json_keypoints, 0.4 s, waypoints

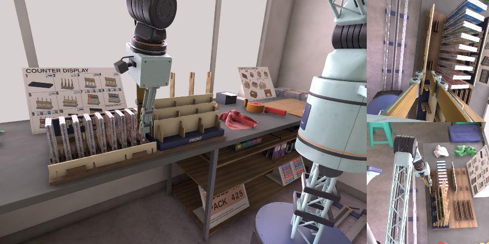R 634 552 130, 25 -17 -95, 83 -47 30, 16. Base. Camera 258 1009 354, 42 -84 -34, -89 -46 4
{"arm": {"points": [604.3, 572.7, 244.6, 619.1, 560.7, 124.7, 648.9, 543.7, 135.5]}, "base": [0.0, 0.0, 0.000]}

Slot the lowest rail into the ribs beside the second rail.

{"arm": {"points": [655.2, 664.9, 207.8, 671.2, 656.3, 87.9, 701.1, 639.3, 98.5]}}
